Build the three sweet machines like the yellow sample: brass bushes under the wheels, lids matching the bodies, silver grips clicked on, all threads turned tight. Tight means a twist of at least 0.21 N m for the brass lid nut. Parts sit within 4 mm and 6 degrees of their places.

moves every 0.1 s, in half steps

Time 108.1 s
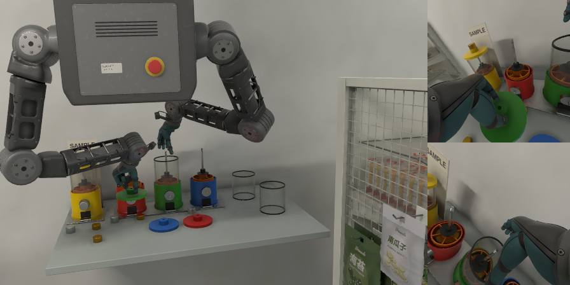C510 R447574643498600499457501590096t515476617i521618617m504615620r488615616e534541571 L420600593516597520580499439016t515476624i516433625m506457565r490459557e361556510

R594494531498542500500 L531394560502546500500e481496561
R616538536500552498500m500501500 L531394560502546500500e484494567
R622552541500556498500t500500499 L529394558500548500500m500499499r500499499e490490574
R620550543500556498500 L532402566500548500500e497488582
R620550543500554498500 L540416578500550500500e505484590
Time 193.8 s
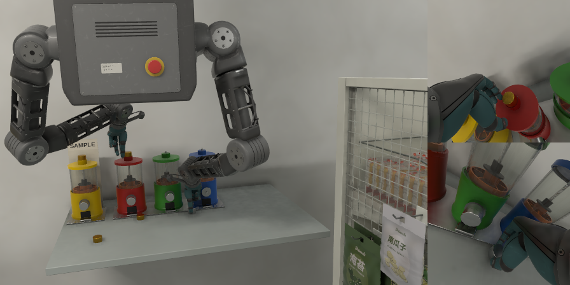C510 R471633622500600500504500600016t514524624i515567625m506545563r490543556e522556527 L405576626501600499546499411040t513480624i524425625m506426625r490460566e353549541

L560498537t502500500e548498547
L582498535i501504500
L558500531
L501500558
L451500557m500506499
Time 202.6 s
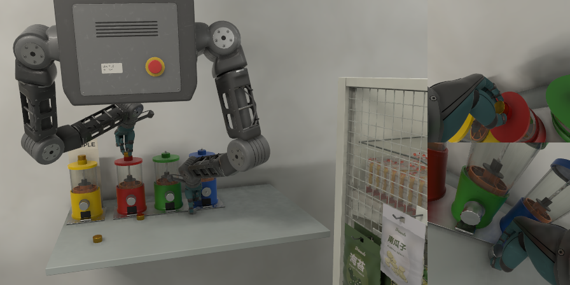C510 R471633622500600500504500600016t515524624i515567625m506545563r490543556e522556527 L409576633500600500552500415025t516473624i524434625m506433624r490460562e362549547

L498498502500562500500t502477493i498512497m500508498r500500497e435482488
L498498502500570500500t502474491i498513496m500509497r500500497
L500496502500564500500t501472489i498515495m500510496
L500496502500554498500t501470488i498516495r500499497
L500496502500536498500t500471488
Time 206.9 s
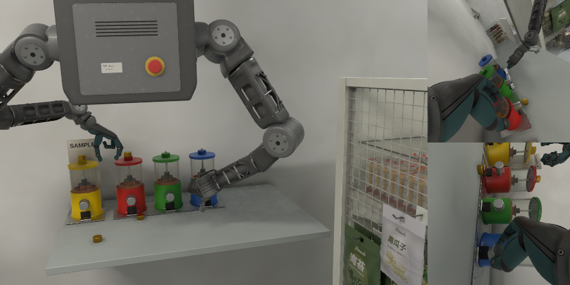C510 R485619619533553578415482549016t515525624i516567625m506545563r490543556e549544523 L395578609500600500406500466045t515483625i524423625m507423625r490460566e317523533

R526500493534454458500 L499600408498524500500
R524502499534452458500 L499600408498524500500
R520504505534452458500 L499600410500524500500
R513506513534454458500 L499600408500524500500
R507510516532454460500 L499598408500524500500
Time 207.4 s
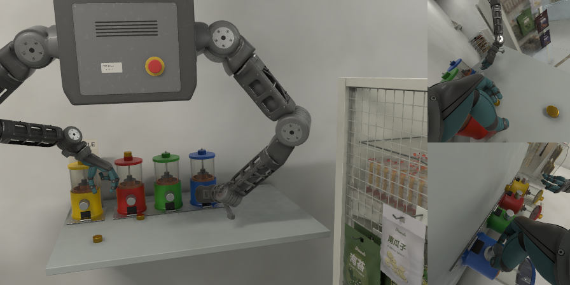C510 R489618620510517598401509509016t516525624i516567625m506545563r490543556e558538534 L394603586500600500401500487045t515483625i524423625m507423625r490460566e316525521

R503512520532454460500 L497598410500524500500
R503512522530456460500 L499592416500522500500
R503510520526464467500 L500576430500518500500
R501506514519474477500 L501554448500514500500
R500504508511486487500 L500530472
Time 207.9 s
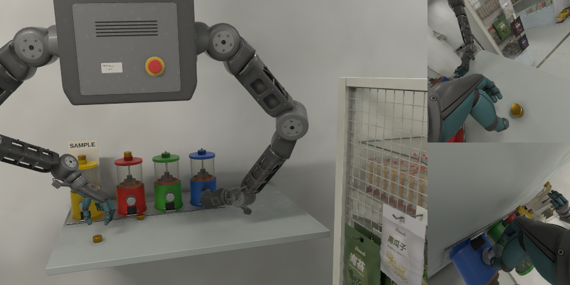C510 R489620624479495598410539482016t516525624i516567625m506545563r490543556e558536546 L394624566501600500400501504045t515483625i524423625m507423625r490460566e318528515

L499512490
hold
hold
R500498500500498500500
R502500502500492500500
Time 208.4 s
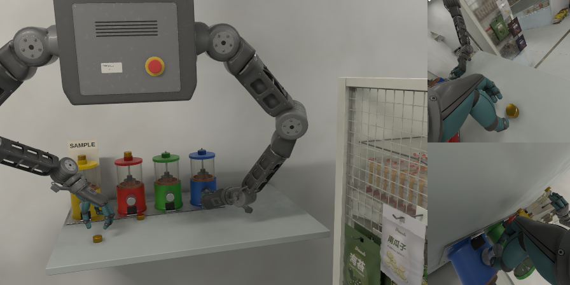C510 R488620624476494597411542480016t516525624i516567625m506545563r490543556e558536546 L393625565500600500400500505045t515483625i524423625m507423625r490460566e318528515

R504504506502486500500
R503504510502488500500
R499502512
R497500512
R497500512
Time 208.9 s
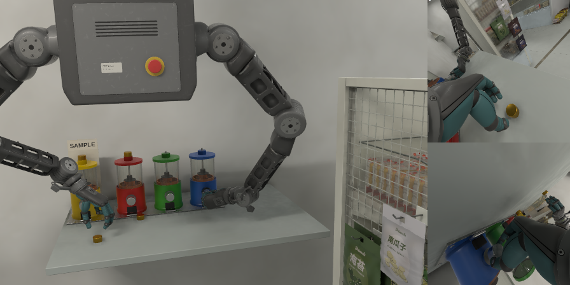C510 R489621627469493595413542475016t516525624i516567625m506545563r490543556e557535551 L393625565500600500400500505045t515483625i524423625m507423625r490460566e318528515

R497500512
R495500512
R495500510
R497500510
R498500508
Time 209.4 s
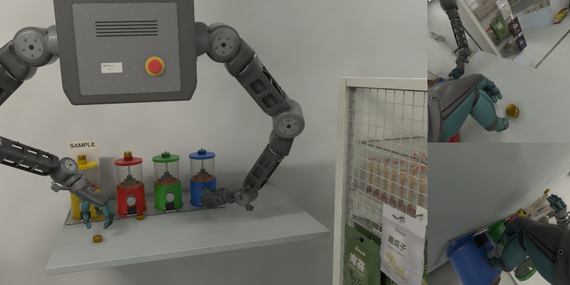C510 R488621629469493595413542475016t516525624i516567625m506545563r490543556e556536552 L393625565500600500400500505045t515483625i524423625m507423625r490460566e318528515

hold
hold
R500500502
hold
hold
hold
R500500500
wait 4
R498500504t501512497i501489497 L500506492
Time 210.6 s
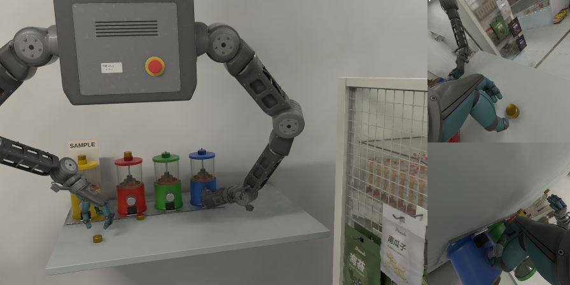C510 R488621629469493595413542475016t515525624i516567625m506545563r490543556e556536552 L393625565500600500400501505045t515483625i524423625m507423625r490460566e318528515

Rt500501500i500499500 L501516486498500500500t500498499
R498500504t500498500i500502500 L501528482t500499499i500501500m500501500
R500498502t500496500i500504500 L501534486t500494500i500504500m500505500
R503498486t500494500i500507500m500499502r500499502 L501536490t500496500
R506500468m500499506r500499505 L500532496i500504500m500505500
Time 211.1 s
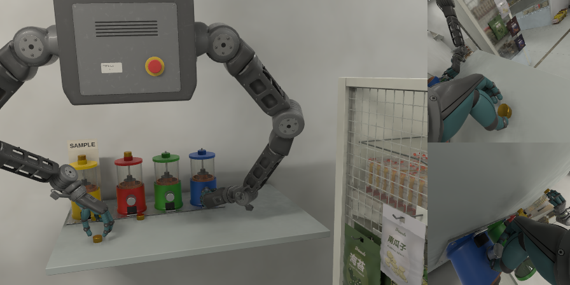C510 R488620629469493595413542475023t515520624i516572626m506545563r490543556e557535552 L393632562501600499400501505037t515479624i524426625m507427625r490460566e320531514

R496508462t500498500m500498507r500499505 L500520500t500496500i500504500m500505500
R484512469m500499507r500499506 Li500504500m500505500
R471514482m500500505r500499505 Lt500501500i500504500m500505500
R470512490m500501504r500499504 Li500504500m500505500
R480508497r500499502 Li500504500m500500499
